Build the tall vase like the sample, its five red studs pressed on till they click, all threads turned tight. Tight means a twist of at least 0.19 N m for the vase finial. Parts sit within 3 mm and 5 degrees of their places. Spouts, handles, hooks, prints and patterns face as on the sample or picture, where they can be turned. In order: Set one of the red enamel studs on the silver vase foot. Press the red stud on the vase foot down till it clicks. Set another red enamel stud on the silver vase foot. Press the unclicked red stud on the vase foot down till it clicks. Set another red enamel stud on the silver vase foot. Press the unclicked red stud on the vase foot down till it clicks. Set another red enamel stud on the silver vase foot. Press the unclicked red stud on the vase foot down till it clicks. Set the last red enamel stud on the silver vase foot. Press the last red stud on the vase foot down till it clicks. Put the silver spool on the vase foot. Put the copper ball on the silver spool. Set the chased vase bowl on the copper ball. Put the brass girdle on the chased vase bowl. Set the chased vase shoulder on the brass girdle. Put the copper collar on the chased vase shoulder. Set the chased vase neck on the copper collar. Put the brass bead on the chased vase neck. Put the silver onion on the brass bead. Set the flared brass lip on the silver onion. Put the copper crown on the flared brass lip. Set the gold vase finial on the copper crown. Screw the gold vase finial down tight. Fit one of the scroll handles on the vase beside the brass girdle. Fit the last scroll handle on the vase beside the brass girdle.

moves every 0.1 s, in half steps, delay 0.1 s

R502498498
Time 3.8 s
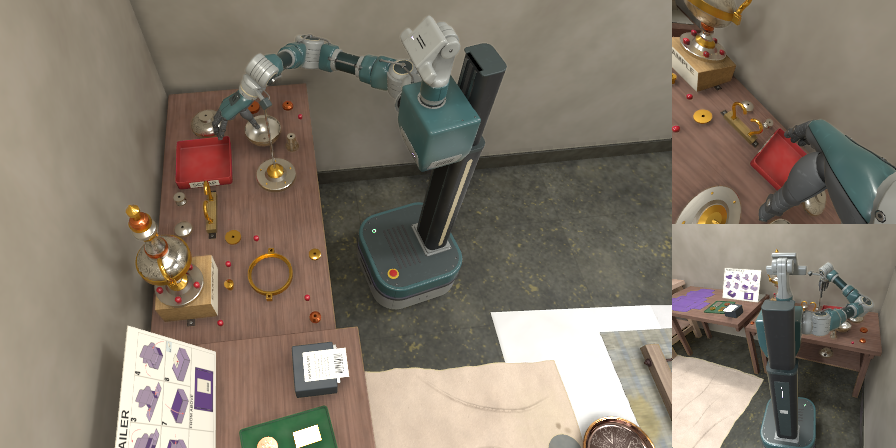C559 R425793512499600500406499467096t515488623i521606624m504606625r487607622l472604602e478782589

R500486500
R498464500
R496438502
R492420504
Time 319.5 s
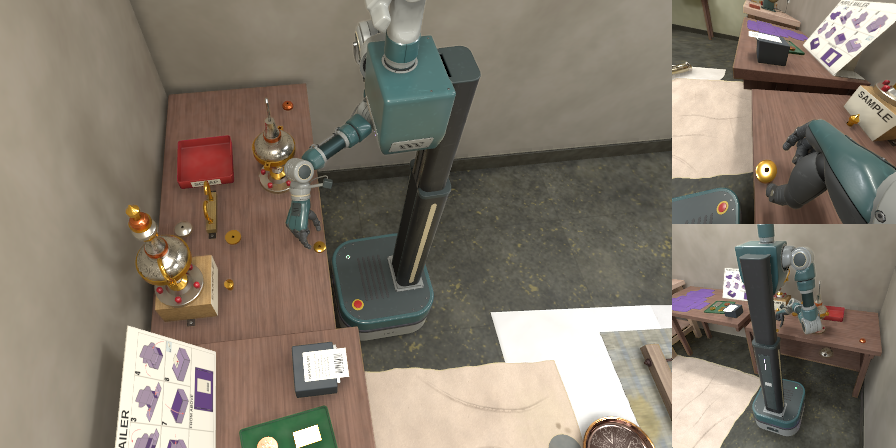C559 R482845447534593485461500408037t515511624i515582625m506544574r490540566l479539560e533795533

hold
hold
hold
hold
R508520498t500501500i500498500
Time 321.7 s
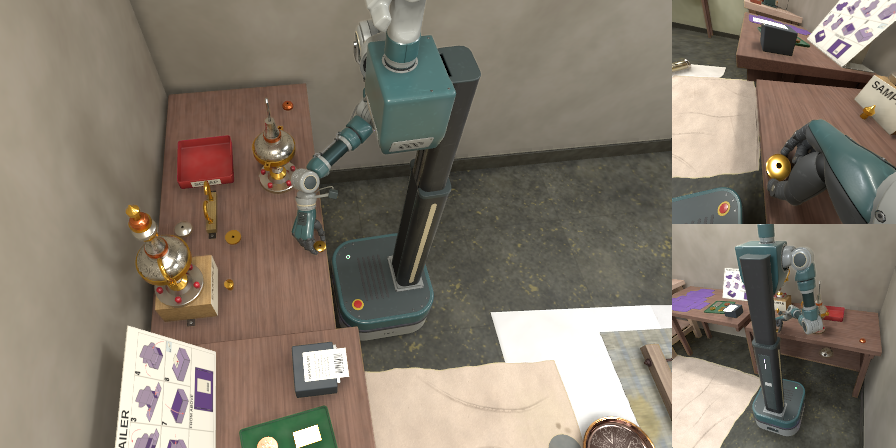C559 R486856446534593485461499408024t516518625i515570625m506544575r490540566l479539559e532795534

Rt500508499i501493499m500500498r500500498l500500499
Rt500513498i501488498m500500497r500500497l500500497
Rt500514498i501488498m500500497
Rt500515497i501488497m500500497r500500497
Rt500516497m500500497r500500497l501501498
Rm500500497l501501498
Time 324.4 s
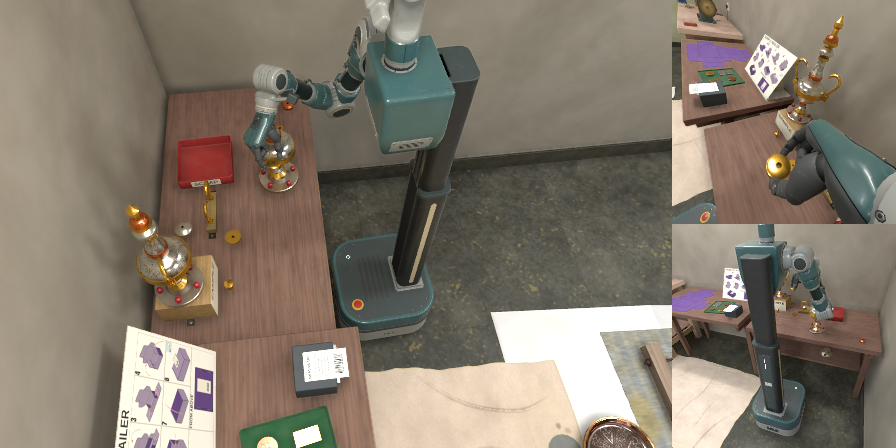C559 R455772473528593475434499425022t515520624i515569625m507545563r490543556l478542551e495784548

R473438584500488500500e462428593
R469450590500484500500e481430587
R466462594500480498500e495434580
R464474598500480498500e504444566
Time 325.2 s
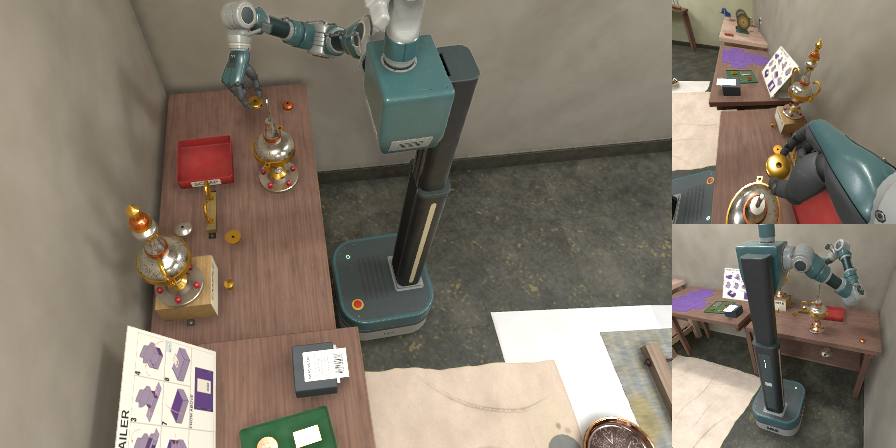C559 R440757513534593483456499410022t516520625i515569625m507545563r490543556l478542551e491757579

R488496539500492502500e501476518
R497498514t501512498i501489497r500501500e500492506
R502500500502498500500t501508499i500492499
Rt501506499i500494499m500500501r500500501l501500501
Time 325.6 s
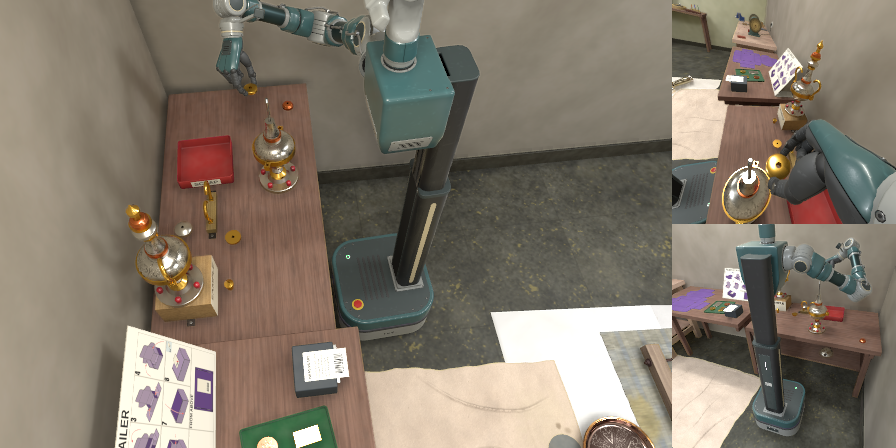C559 R437756521534593484461499408022t516520625i515569625m507545563r490543556l478542551e491754581

Rm500500502r500499502
Rl501499502
Rm500500502
hold
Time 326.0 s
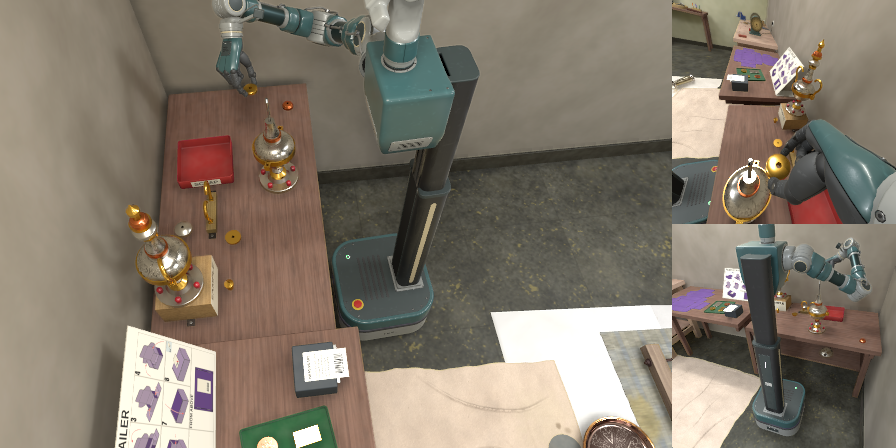C559 R437756521534593485461500408023t516519625i514570626m507545565r490542558l479541553e491754581

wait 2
R517500491
R535504484500500502500
R547506481
R549506481502500502500
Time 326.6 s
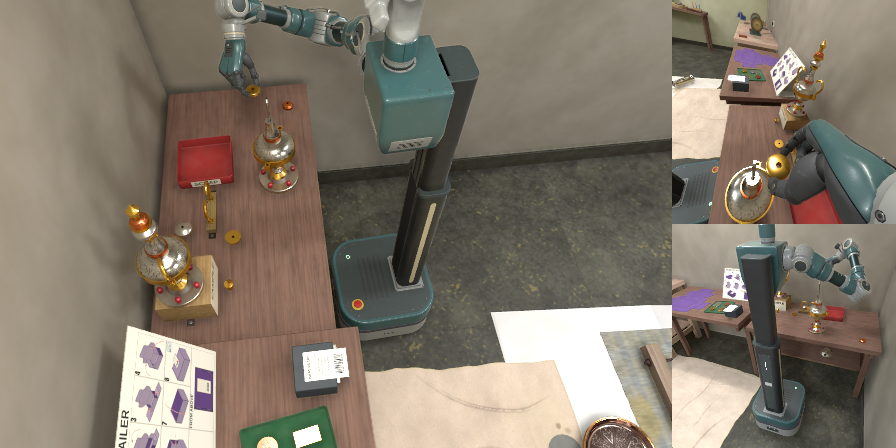C559 R441757519534593485461499408023t516519625i514570626m507545565r490542558l479541553e493754582

R537508484
R523510489t499507499i501493498r500500501
R510512493
R504514496
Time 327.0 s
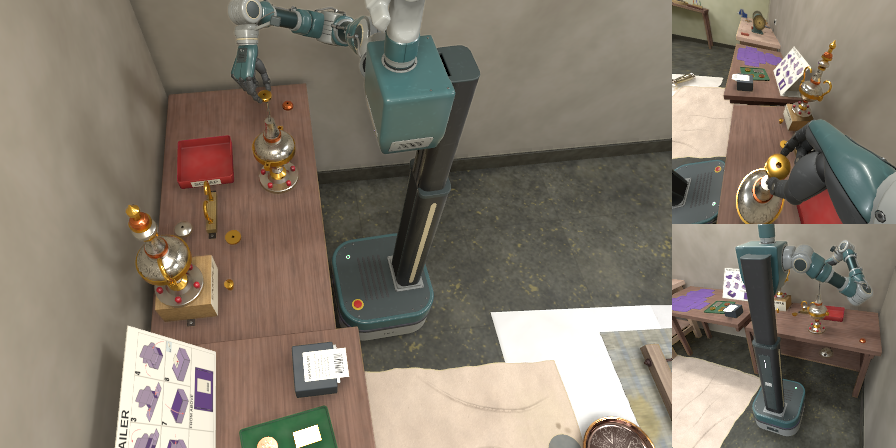C559 R448759516533593486461500408023t516519625i514569625m507545565r490542559l479541553e499756583

R502510498
hold
hold
hold
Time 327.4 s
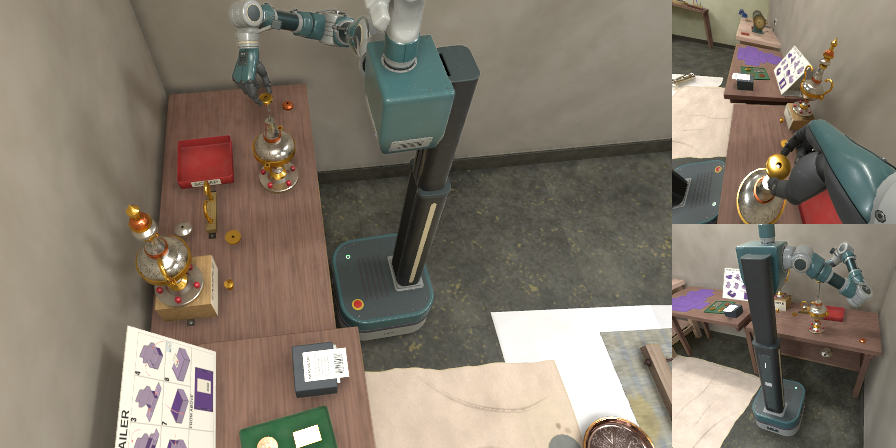C559 R448761516533593486461500408023t515519625i514569625m507545566r490542559l479541553e500756583

hold
R502522498
R502546498
R504568498
R502576498
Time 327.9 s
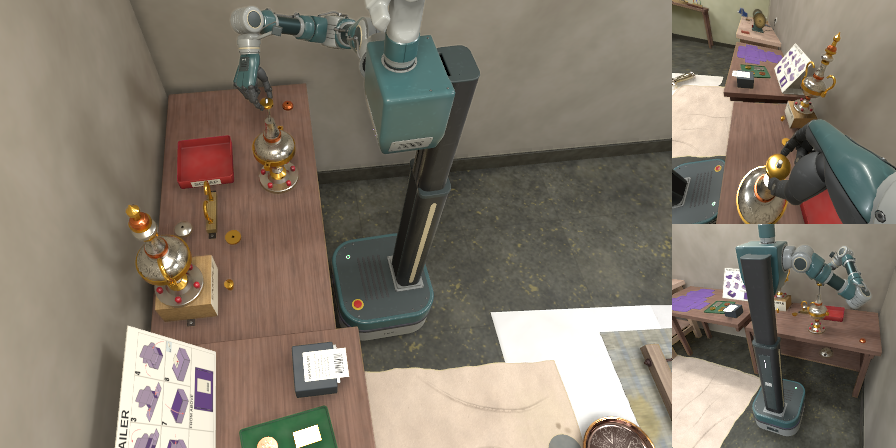C559 R448770516533593486461500408023t515519625i514569625m507545566r490542559l479541553e503760582

R502568498
R502550498500500502500
R502534498
R502522498
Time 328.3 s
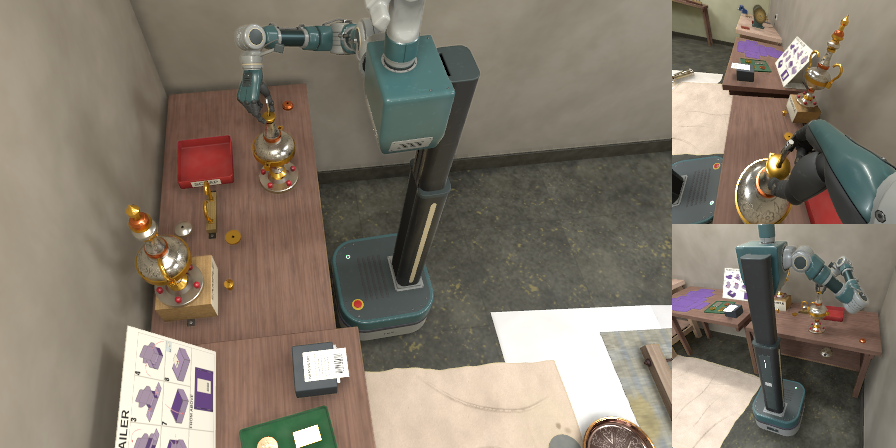C559 R448782516533593486461499408023t515519625i514569625m507545566r490542559l479541553e508764581

R502510498
hold
Rt499508499i501492499r500500499
Rt499510498i502491498m500500499
Rt499511498i502490498m500500498r500501498l500501499
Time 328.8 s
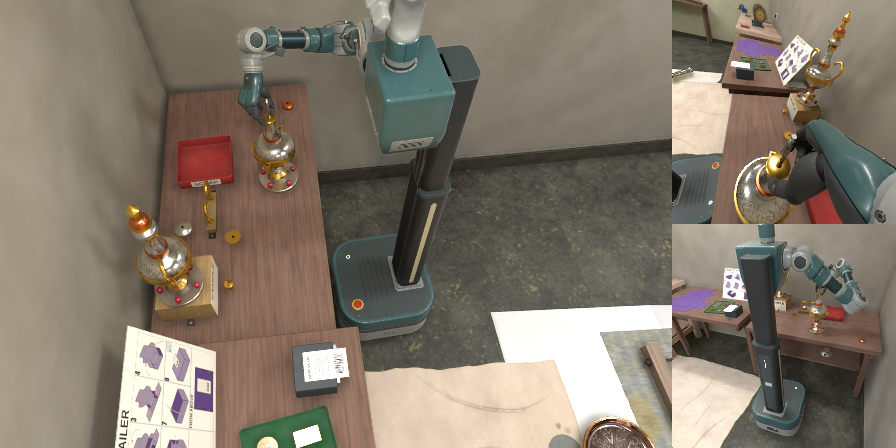C559 R448783516533593485461499408023t516519625i515569625m507545565r490542559l479541553e508764581

Rt499512498i502488498
Rt499514498i501487497r500501498l500501498
Rm500500499
Rt499511499i501490498
Rt500504500i501497500r500500501l500500501
Rt500499500i501501500m500500501
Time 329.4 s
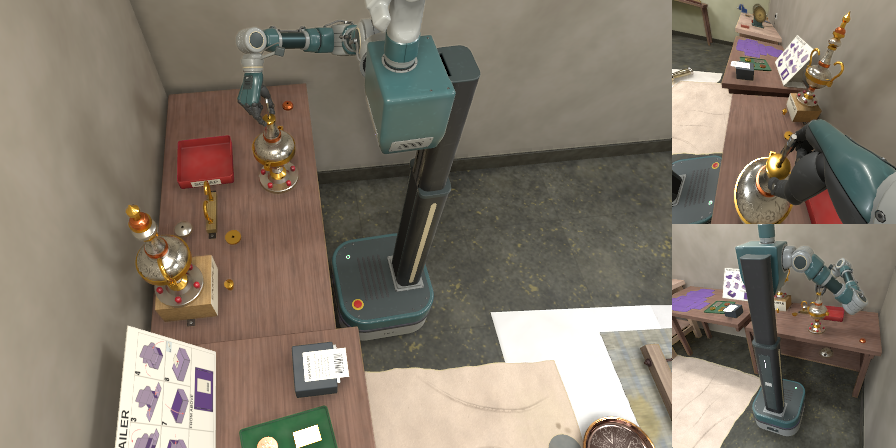C559 R448783516533593485461499408023t516519625i515569625m507545563r490543556l478542551e508764581

Rt500499500i500501500
Rt500498500i500502500
R504500498t500498500i500502500
Rt500494499i500508500m500500501r500499501l500499501
Rt499493500i500511500m500499505r500498504
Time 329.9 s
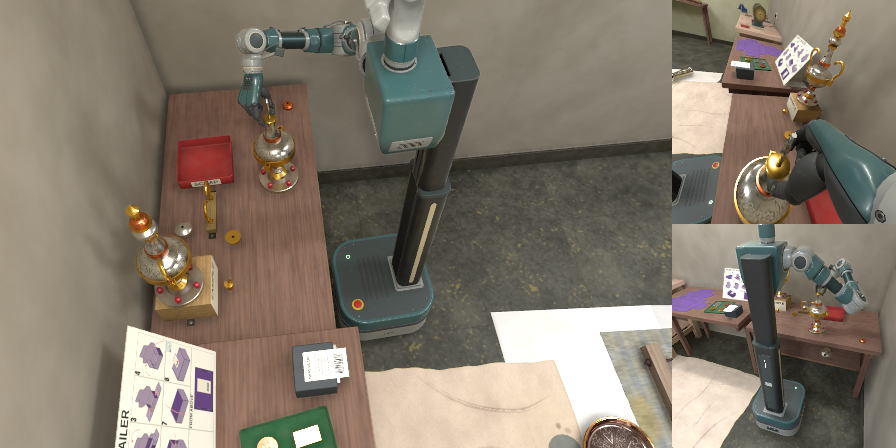C559 R448783516533593486461499408027t516516625i515572625m507545564r490543557l478542552e508764581

Rt499496500m500499507r500500504l501498503
Rm500499507r500499506l500499503
Rm500500505r500499505
Rl500500502
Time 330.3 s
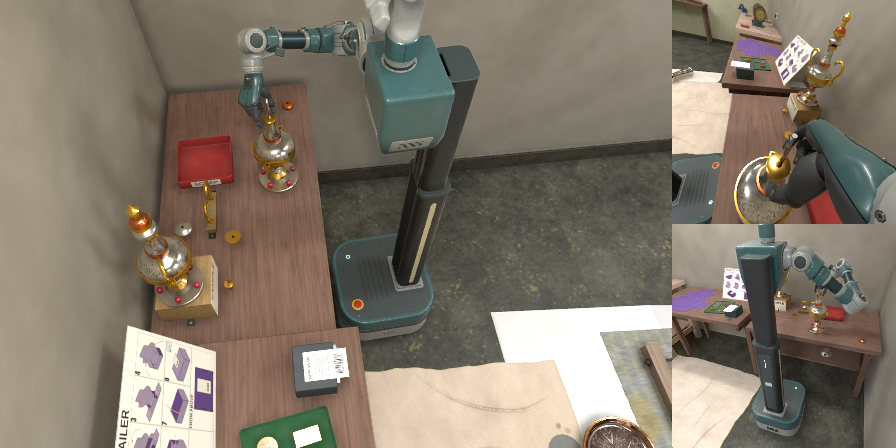C559 R448783516533593486461499408036t515511625i515582625m507543571r490541563l478540555e508764581

R498498500m500500502
R480490507l501500502
R459480515500502500500
R438472510500508498500l500500502
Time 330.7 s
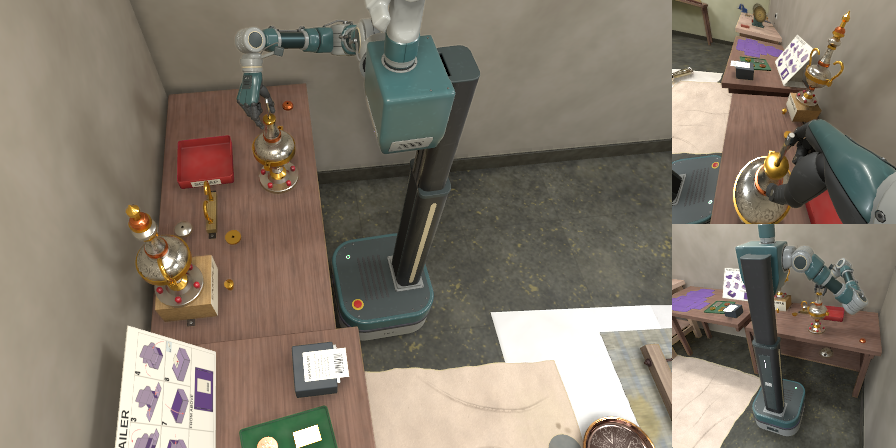C559 R445782517533593486461499408036t515511625i515582625m507543574r490541565l479540557e505763580

R430472500500516498500
R441478492500518500500
R461486486498518500500
R483492489l501499501
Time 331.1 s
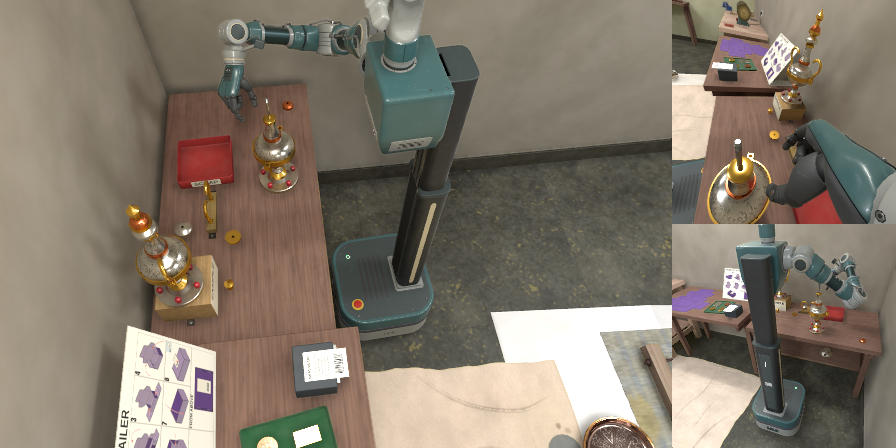C559 R432777517532593482452500412036t515511625i515582625m507543574r490541566l478540559e496762577

R498496494500504500500
hold
hold
hold
B500495506
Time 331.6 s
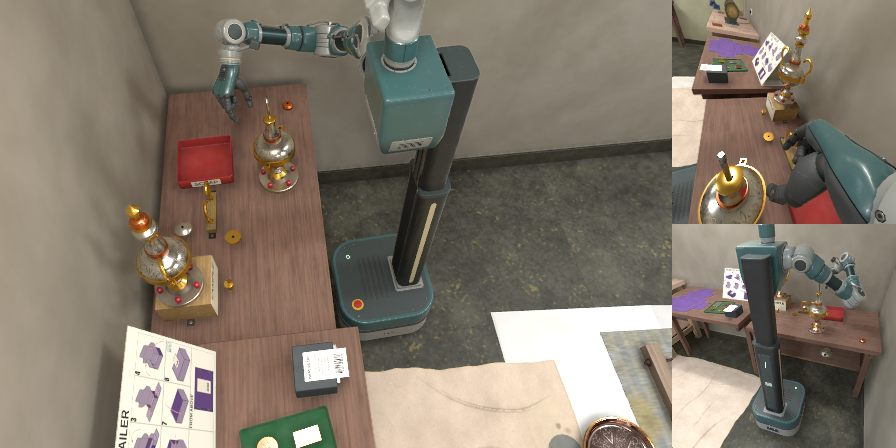C559 R430776516532593480449499414036t515511625i515582625m507543574r490541566l479539560e495762577

B501487515
B502478527
B503470536
B503463544
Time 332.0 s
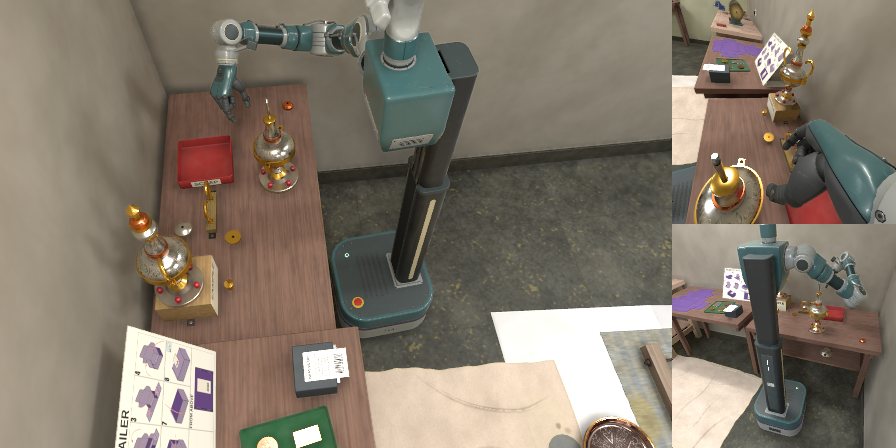C559 R428776516532593482452499412036t515511625i515582625m507543574r490541566l479539560e490762579

B504458549
B505455553
B505454555
B505455554
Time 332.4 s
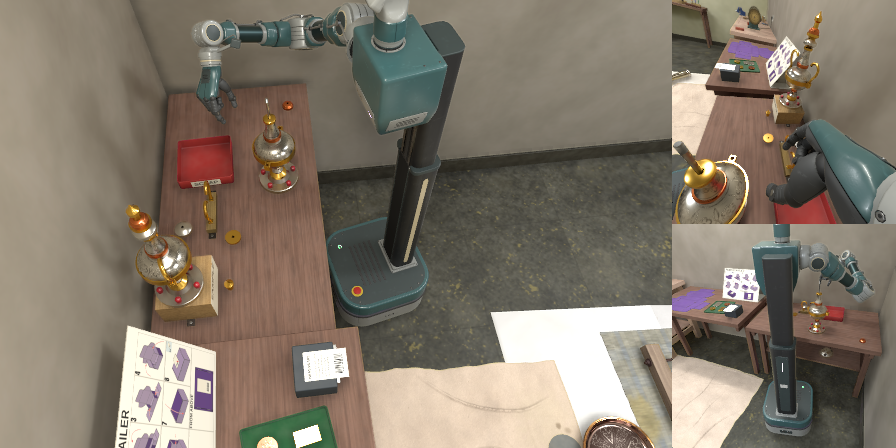C559 R417776515535593487467499406036t515511625i515582625m507543574r490541566l479539560e465762588

B505458551
B504463545
B503469538
B502476529
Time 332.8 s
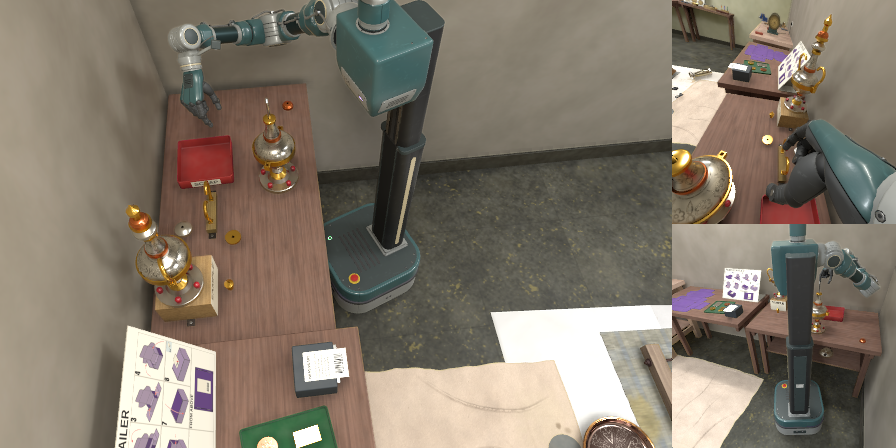C559 R409776512537593492480499402036t515511625i515582625m507543574r490541566l479539560e450762591

B501484519
B500493508
hold
hold
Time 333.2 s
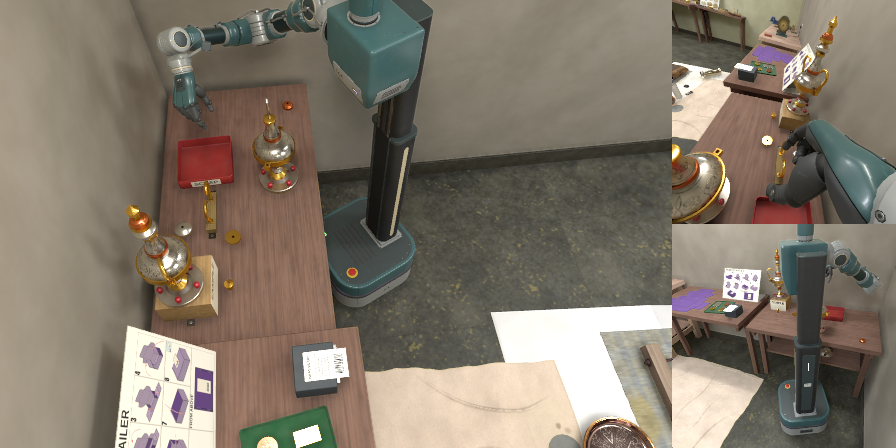C559 R405776511537593494486499401036t515511625i515582625m507543574r490541566l479539560e441762592

hold
hold
hold
hold
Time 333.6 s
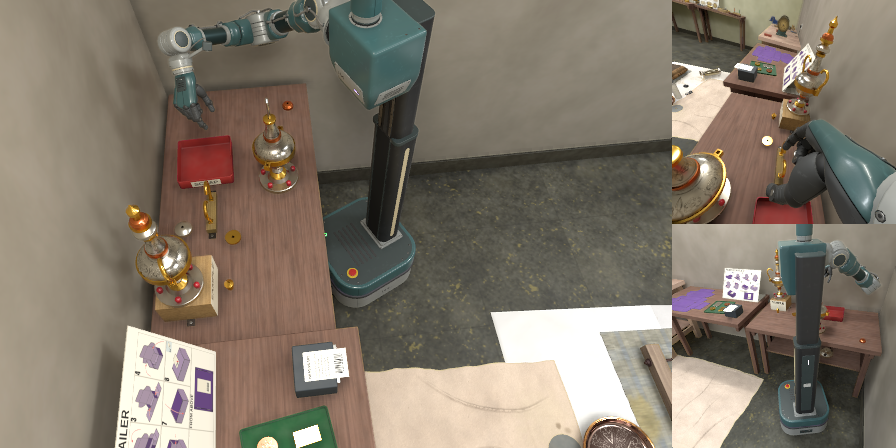C559 R405776510537593494486499401036t515511625i515582625m507543574r490541566l479539560e442762592

hold
hold
Re497488510
Re490462529
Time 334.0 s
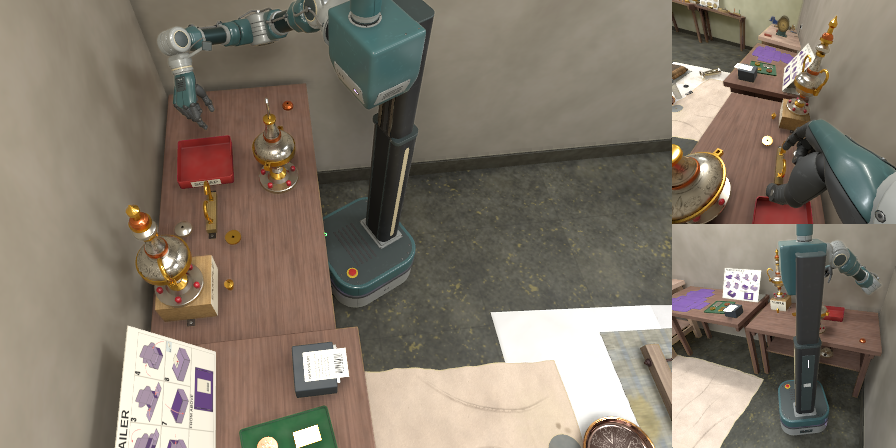C559 R405776510537593494486499401036t515511625i515582625m507543574r490541566l479539560e442762592

R502498500e484440541
Re484432541
Re486432537
Re486436529
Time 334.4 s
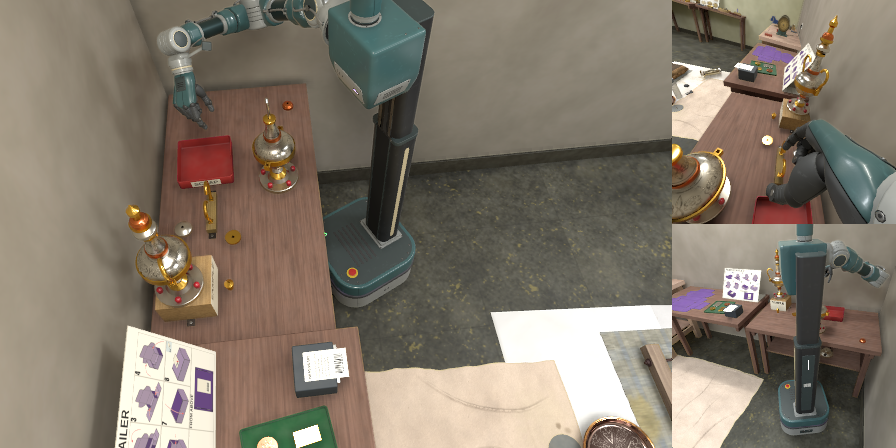C559 R405776511537593495486500401036t515511625i515582625m507543574r490541566l479539560e438748600

Re487440523
Re489444519
Re491448515
Re493456510
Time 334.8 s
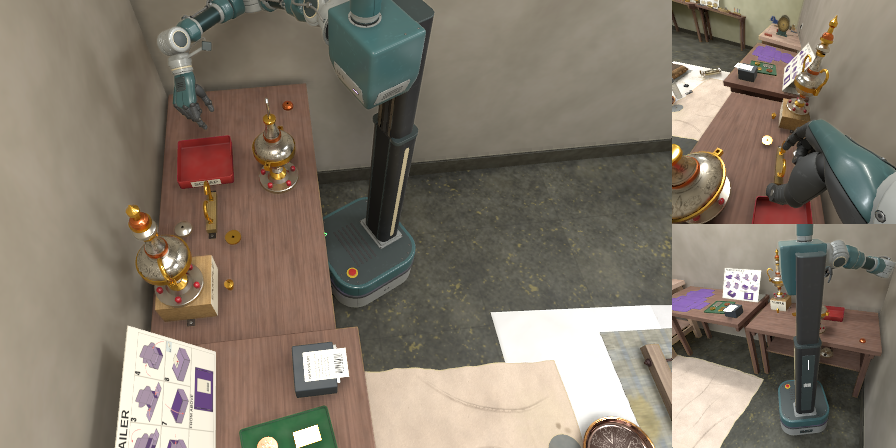C559 R405776511537593495486500401036t515511625i515582625m507543574r490541566l479539560e436738604

Re492460506
Re492462504
R502498500
hold
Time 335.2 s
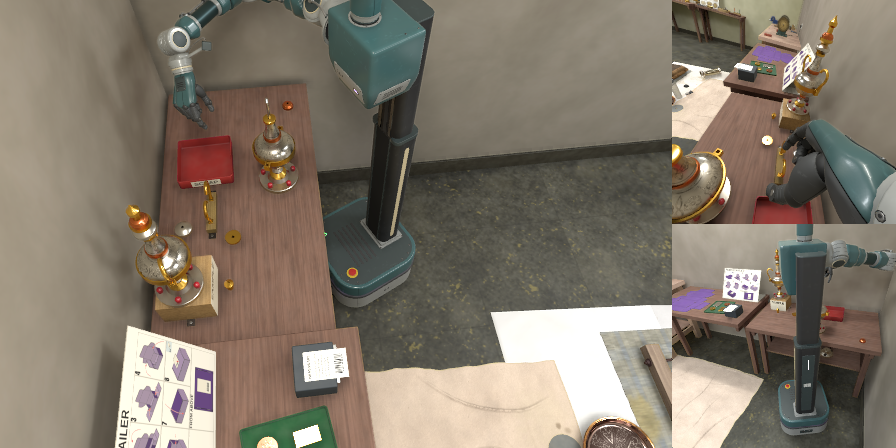C559 R405776511537593494486500401036t515511625i515582625m507543574r490541566l479539560e434729605

hold
R493514490500508500500t500495500i500505500
R483530479500514500500t500491500i500509500
R472548466500522498500
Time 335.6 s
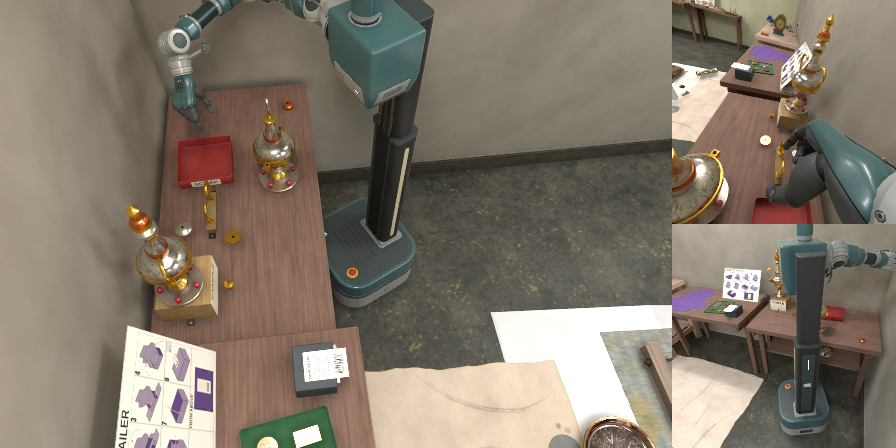C559 R404778509537593493483499402040t515509625i515585625m507543574r490541566l479539560e434729605

R463562456500528498500e484532469
R457572451500532498500
R455574451500534498500
R457576451500534498500
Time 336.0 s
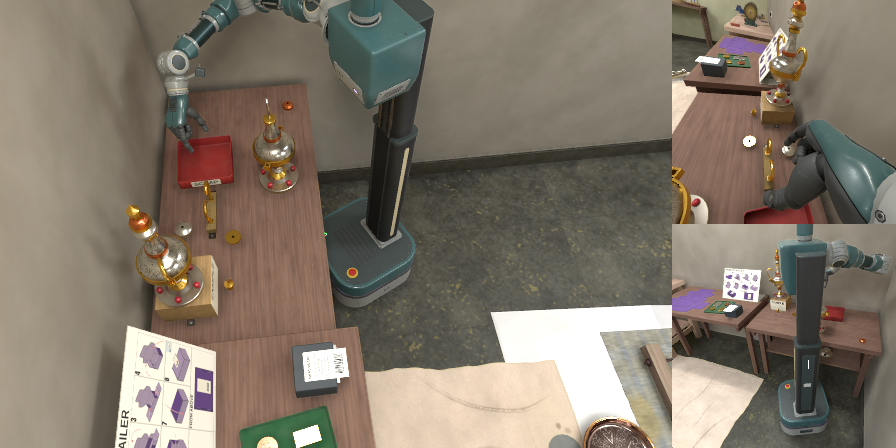C559 R395792500537592485463500407050t515502625i515591625m507543574r490541566l479539560e430736599

R459578450498534500500
R459578448498534500500
R461578448498536498500
R463580448498536498500
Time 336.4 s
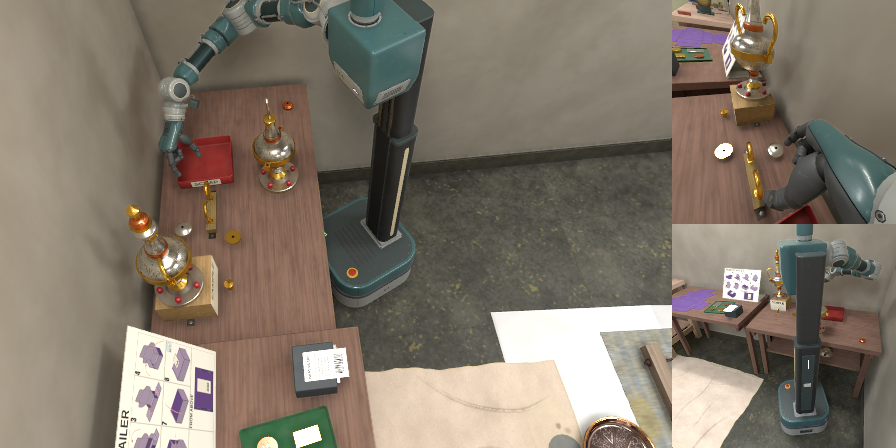C559 R384811487534591474439500421050t515502625i515591625m507543574r490541566l479539560e428749586

R465582450498534500500
R467582448496534500500e498544436
R469580448496534498500
R471576450498532498500
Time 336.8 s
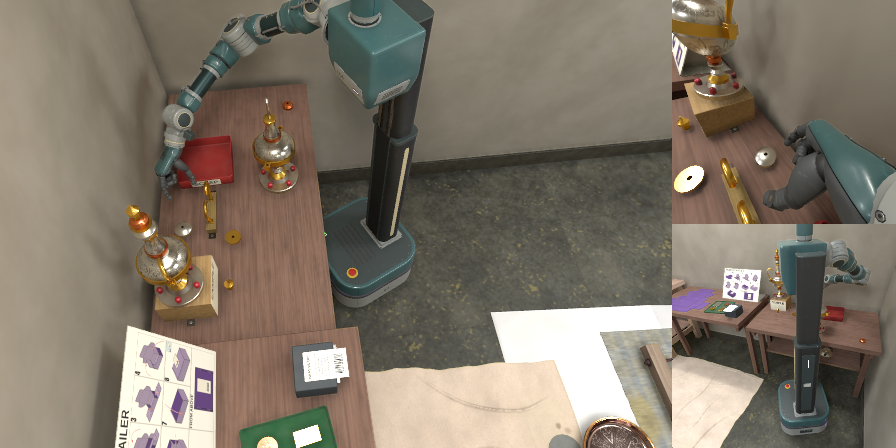C559 R376828476528589464421500438050t515502625i515591625m507543574r490541566l479539560e427758572

R475572453498530500500
R482556463498524500500
R488538475498516500500
R495518488
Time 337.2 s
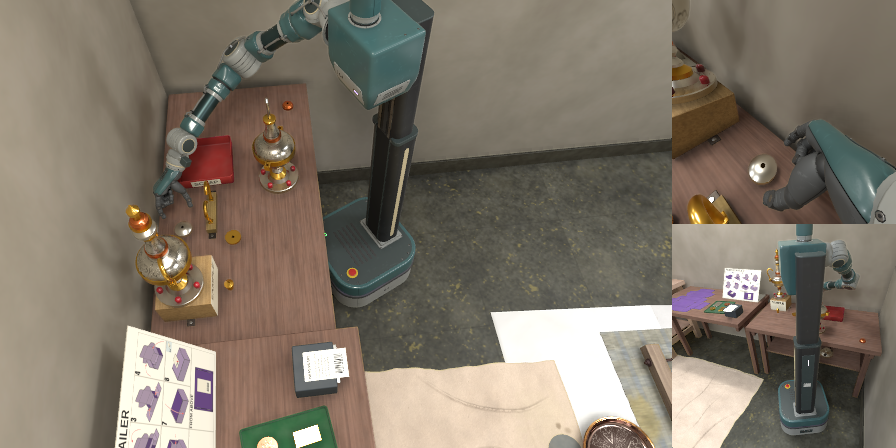C559 R371840467523588459412500452050t515502625i515591625m507543574r490541566l479539560e429765559

R502504498500504502500
R502498500
hold
R504498498
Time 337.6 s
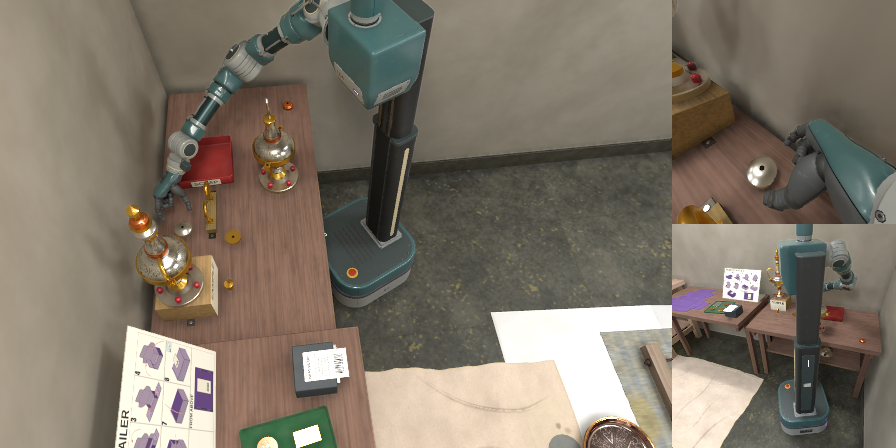C559 R371841467521588458411500454050t515502625i515591625m507543574r490541566l479539560e430766558

hold
hold
hold
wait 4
R511520489
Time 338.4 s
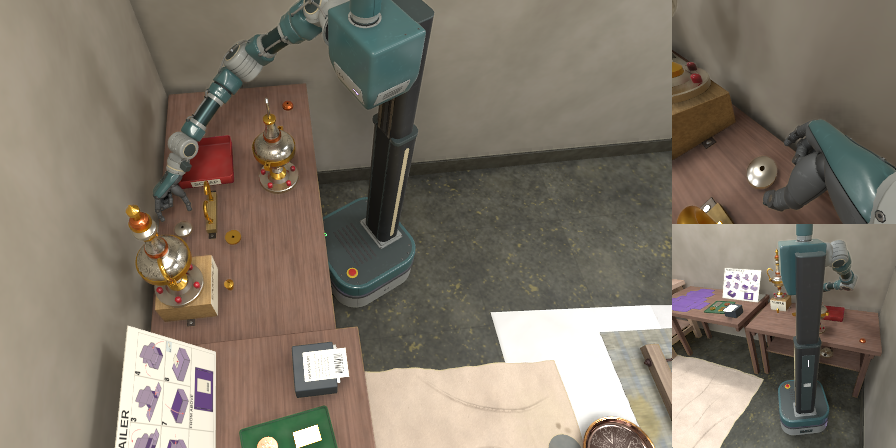C559 R371841467521588458411500454050t515502625i515591625m507543574r490541566l479539560e430766558

R519542479
R521550475500498500500
R515542477
R513534481
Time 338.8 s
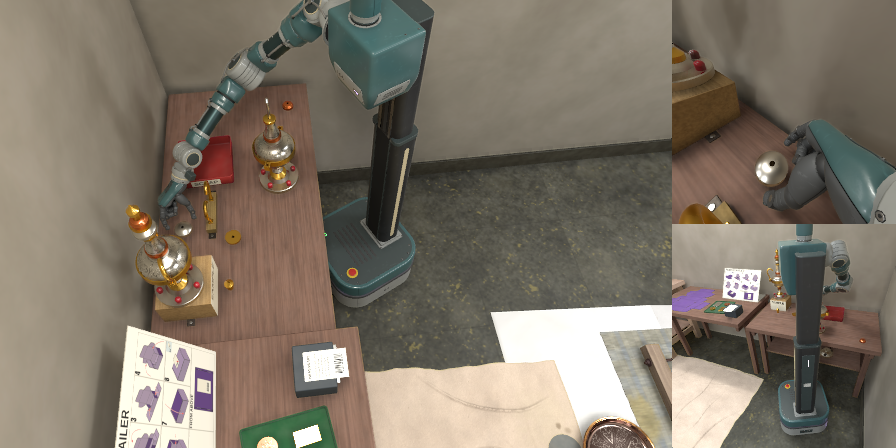C559 R374851462522588458412500453050t515502625i515591625m507543574r490541566l479539560e432770550

R511526487
R508514494
hold
hold
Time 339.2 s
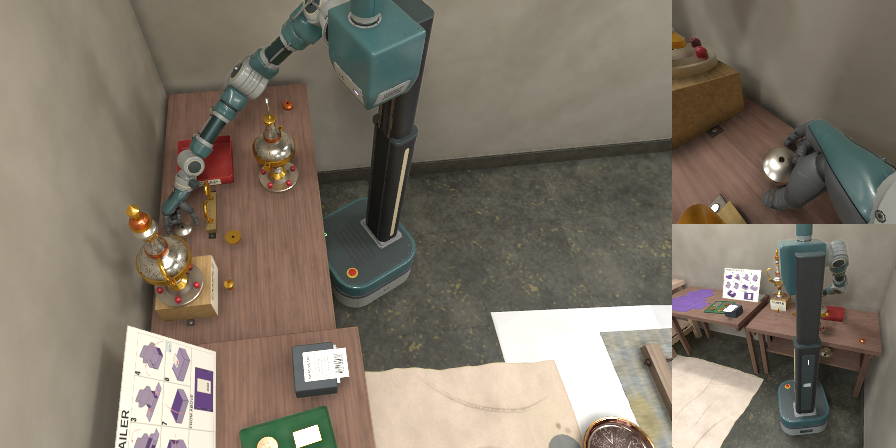C559 R375855461522588458412500453050t515502625i515591625m507543574r490541566l479539560e434772546

Rt500501500i500497500
Rt500504500i500495500
Ri500495500
Ri500495500
Rt500503500i500495500
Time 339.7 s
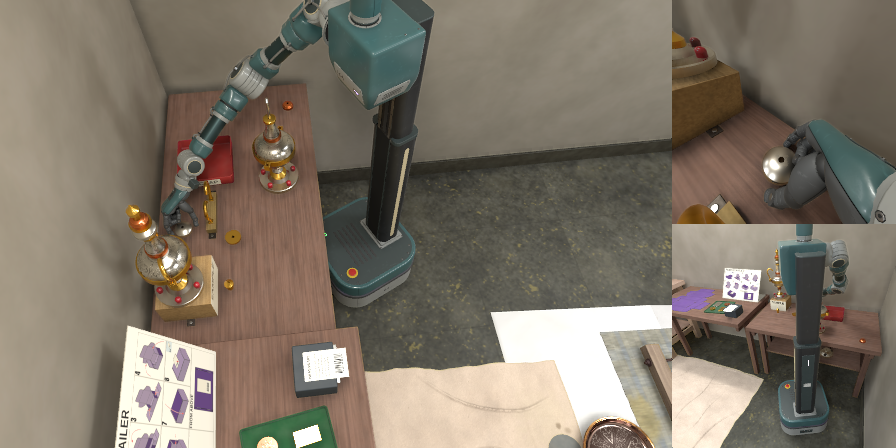C559 R375855461522588458412500453044t515506625i515586625m507543574r490541566l479539560e434772546

Rt500503500i500495500
Rt500503500i500495500
Rt500503500i500495500
Rt500503500i500495500
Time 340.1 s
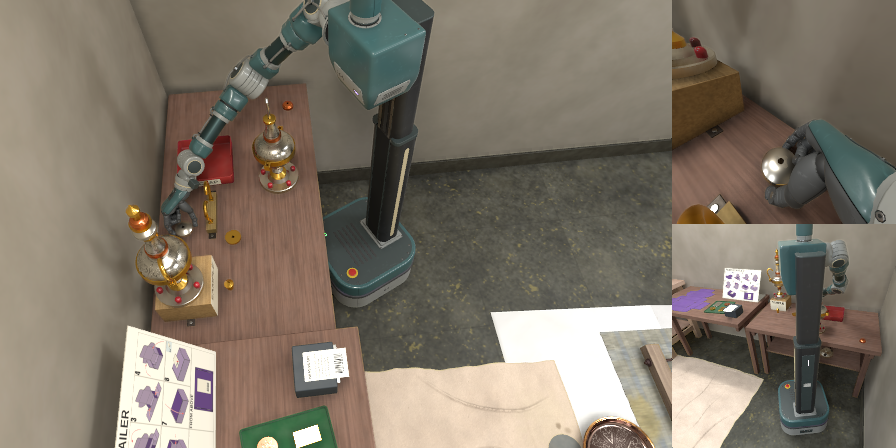C559 R375855461522588458412500453037t515509625i515579625m507543574r490541566l479539560e434772546

Rt500503500i500499500
Ri500496500
Rt501510500i501490499m500500498r500500498l500500498
Rt501516498i502483497m500500497r500500497
Rt501517498i502483497m500500497l501500497
Rt501519498i502482497m500500497r500500497
Rm500500497r500500497l501501497
Rm500500497
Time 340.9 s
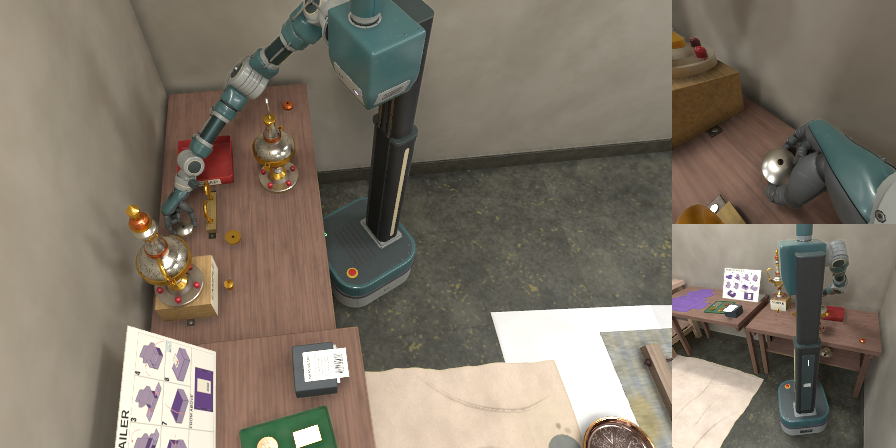C559 R375855461522588458412500453035t515511625i515577625m507543570r491540562l480539556e434772546

Rm500500497r500500497l500500498
Rm500500497l500500498
R504492500m500500497r499501497l500500498
R504472500
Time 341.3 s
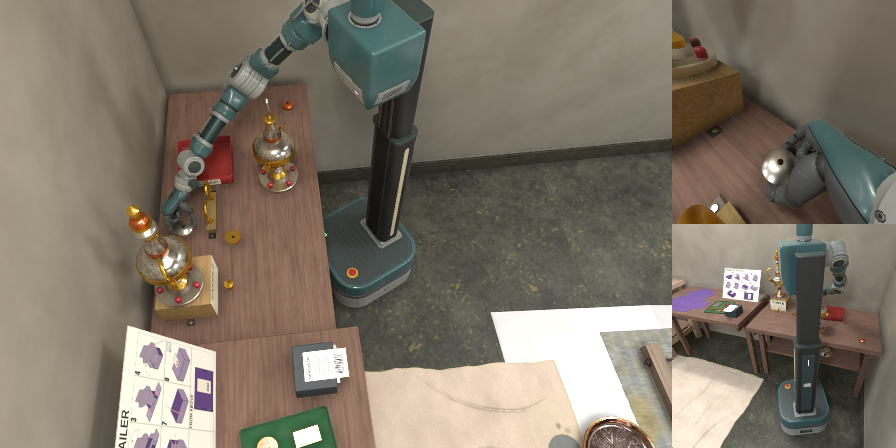C559 R375854461522588458412500453035t515511625i515577625m507544566r490541559l479540553e434772546

R504446500m500501497l500501498
R508424506500494500500
R515410511500486500500r500501499l500501499e474464560
R521402517500478500500e472454564
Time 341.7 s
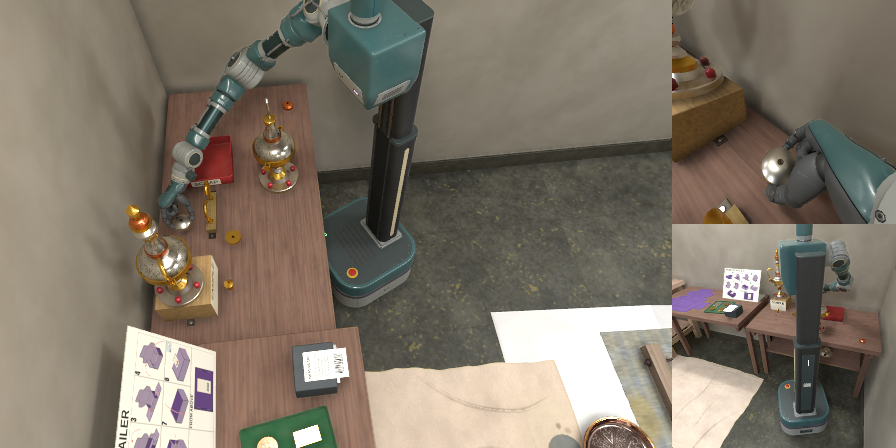C559 R376840462523588460414499449035t515511625i515577625m507544563r490541557l479541551e430766557

R529398520500470500500e474452562
R531396522500466498500m500501500r500501499l500501499e477452557
R531396522500466498500e481454547
R534398524500466498500e487456545
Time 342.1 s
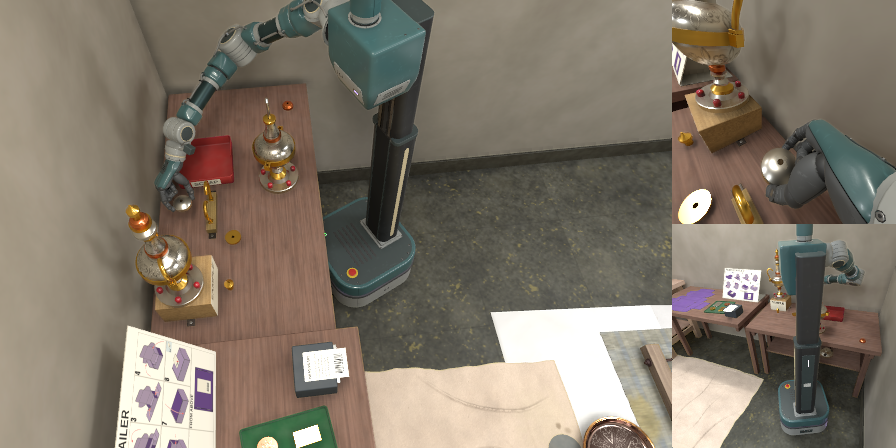C559 R382819467532589466427500431035t515511625i515577625m507545563r490543556l478542551e425756570

R536400528498464500500e490458541
R540402532498462500500
R542402534500460498500
R546408539500458498500
